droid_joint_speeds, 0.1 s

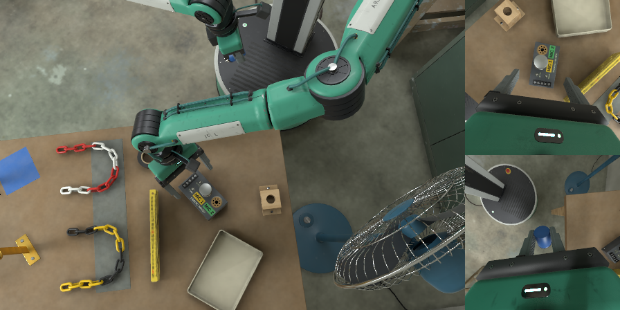R joints 77 30 -79 127 -92 86 -33, 387 -17 972, -11 24 -96, 78 62 6, 31. L joints 91 -2 -111 58 80 -90 -49, 714 19 896, 16 44 -88, 94 -34 0, 96. Torso joints 629. Camera 790 172 1801, -19 -10 -98, -45 89 0

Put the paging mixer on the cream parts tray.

[-0.05, 0.18, 0.11, 0.18, 0.15, -0.09, 0.06, 0.80, -0.07, -0.04, -0.01, -0.05, -0.04, 0.03, 0.02, 0.13, -0.001]
